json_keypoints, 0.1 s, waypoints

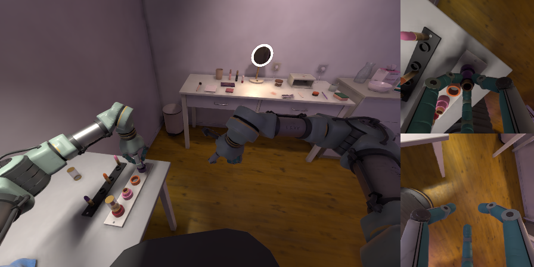R 490 -142 150, 39 7 -92, 43 -90 11, 49, tips 0 -33 146, 28 16 146, -28 17 146. L 577 198 68, 1 -1 -100, 77 -64 1, 19, tips 0 18 145, 15 -9 145, -15 -9 145. Base. Camera 111 -11 586, 77 -10 -64, -13 -99 0
{"right": {"points": [442.6, -150.8, 260.1, 475.0, -111.1, 146.2, 504.6, -172.8, 154.0], "thumb": [0.0, -32.8, 146.1], "index": [27.6, 16.0, 146.1], "middle": [-28.0, 16.6, 146.4]}, "left": {"points": [575.8, 199.3, 188.0, 591.5, 185.9, 68.2, 561.6, 210.8, 67.8], "thumb": [0.0, 17.5, 144.7], "index": [15.1, -8.8, 144.8], "middle": [-14.8, -9.0, 144.7]}, "base": [0.0, 0.0, 0.000]}

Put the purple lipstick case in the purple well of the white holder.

{"right": {"points": [443.2, -150.8, 260.1, 475.1, -110.9, 146.1, 504.9, -173.0, 153.8], "thumb": [0.0, -32.5, 146.0], "index": [28.2, 16.1, 146.0], "middle": [-29.0, 16.9, 146.3]}, "left": {"points": [577.0, 199.1, 180.5, 591.7, 186.0, 60.6, 561.9, 210.7, 60.5], "thumb": [0.0, -9.5, 127.6], "index": [-18.7, 10.7, 117.4], "middle": [18.8, 10.7, 117.4]}, "base": [0.0, 0.2, -0.001]}
